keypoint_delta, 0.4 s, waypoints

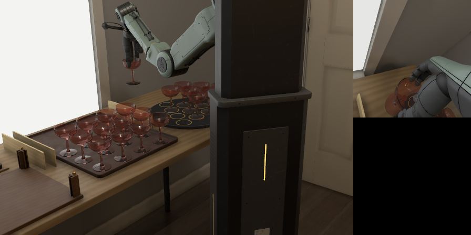R -216 473 1989, -1 100 0, 14 0 99, 75, tips 19 8 149, 31 102 150, 8 102 150, -13 51 67. Camera 1509, -1 35 94, 100 3 0

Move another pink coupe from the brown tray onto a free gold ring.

R619503573490500519514499484t501512500i499494500m500493499r500499500
